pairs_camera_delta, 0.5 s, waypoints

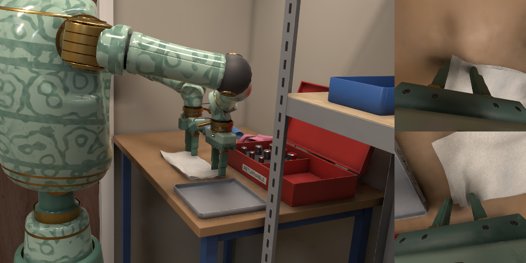R 64 114 1292, -5 97 24, -40 -24 88, 38. L -21 64 1475, -4 97 25, 40 24 -88, 43. Base. Camera 449, 5 -97 -25

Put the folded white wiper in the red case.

R: position x=+3 y=-14 z=-10 rotation rx=+0.0 ry=+0.0 rz=+0.0 | L: position x=-1 y=-17 z=+2 grip=+3 | base forward=+0 left=+0 turn_left=+0.0
